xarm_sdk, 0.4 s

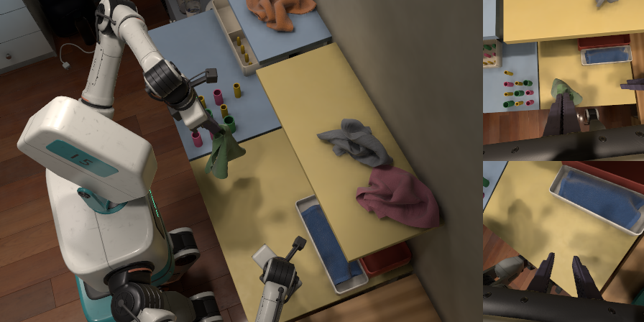R 382 -204 134, 6 36 -93, 39 -87 -31, 38. L 351 96 416, 30 2 -95, 7 -100 0, 2. Base. Camera 267 -600 1515, 9 46 -88, 93 -35 -9
right.set_servo_cartesian([382.3, -204.3, 133.9, -161.8, -11.3, 20.5])
right.set_gripper_position(255)
left.set_servo_cartesian([351.3, 95.7, 415.6, 179.8, -17.3, 4.2])
left.set_gripper_position(16)
base.move(0.0, 0.0, 0.0)

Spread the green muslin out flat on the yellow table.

right.set_servo_cartesian([382.2, -204.3, 134.2, -161.7, -11.2, 20.6])
left.set_servo_cartesian([339.2, 81.0, 384.4, 179.7, -13.5, 4.3])
left.set_gripper_position(36)
base.move(0.2, 0.0, 0.0)
